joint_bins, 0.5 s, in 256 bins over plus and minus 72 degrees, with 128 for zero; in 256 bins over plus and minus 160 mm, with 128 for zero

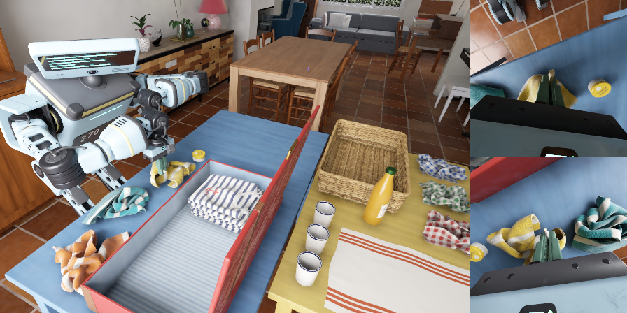R joints 123 24 -79 101 89 -100 -96, 505 -76 94, 3 0 -100, -14 -99 -1, 4. L joints 132 24 -86 124 98 -92 67, 378 54 99, 4 0 -100, 54 84 2, 3. Torso joints 291. Base. Camera 1113 -774 740, -34 77 -54, 90 43 4

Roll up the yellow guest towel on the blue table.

140 132 125 133 137 128 162 0 133 131 136 124 134 121 99 0 126 128 128 128
